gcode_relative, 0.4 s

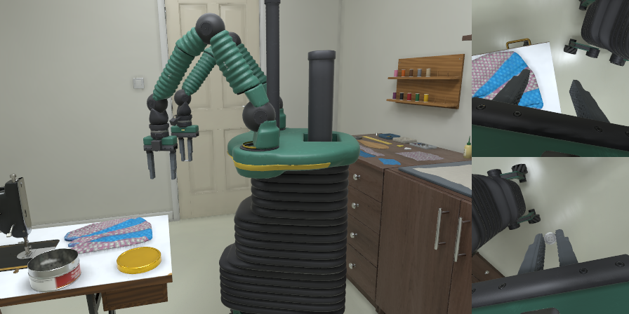R 418 -71 175, 0 -1 -100, 100 0 0, 21. L 416 199 175, 0 0 -100, -100 0 0, 70. Base. Camera -88 1354 520, 19 -96 -23, -98 -19 -3

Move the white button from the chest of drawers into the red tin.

T1 G91 G1 X-0.1 Y-0.3 Z0.0 A0.0 B0.0 C0.0 S16.8
T2 G91 G1 X-0.2 Y-0.3 Z0.2
M100 (base) -38.1 33.1 6.1
